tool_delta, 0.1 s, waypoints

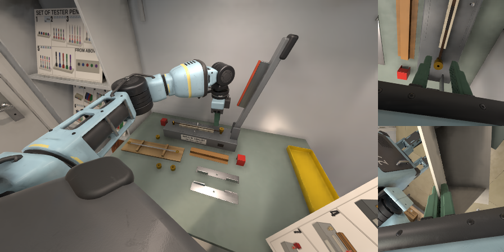R 398 203 -73, -47 87 -17, 82 50 28, 3. L 130 351 472, 6 100 -1, 29 0 96, 33. Base. Head 37 39. Camera 484, 0 63 78, 100 0 0

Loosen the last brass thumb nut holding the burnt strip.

R499500500500500499498 L492500523500500500500 B500500500 E495497
